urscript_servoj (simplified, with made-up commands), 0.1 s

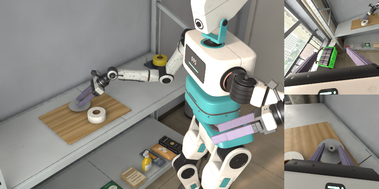R joints 12 25 9 81 -151 48 -9, 618 -458 787, 77 -6 -64, -8 -100 0, 58. L joints 95 137 -59 116 -40 74 -63, 274 472 1226, 79 -35 -50, -57 -73 -39, 128. Torso joints 376. Base. Camera 727 1168 1904, -24 -80 -56, -96 29 0
right: servoj([0.2127, 0.4356, 0.1494, 1.4194, -2.6305, 0.8343, -0.1550])
right: rq_move(139)
left: servoj([1.6532, 2.3877, -1.0344, 2.0210, -0.6910, 1.2850, -1.0993])
left: rq_move(0)
set_torso([0.376])
set_base([0.000, 0.000, 0.0000])

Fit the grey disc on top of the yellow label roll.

right: rq_move(219)
set_base([0.000, 0.000, -0.0002])
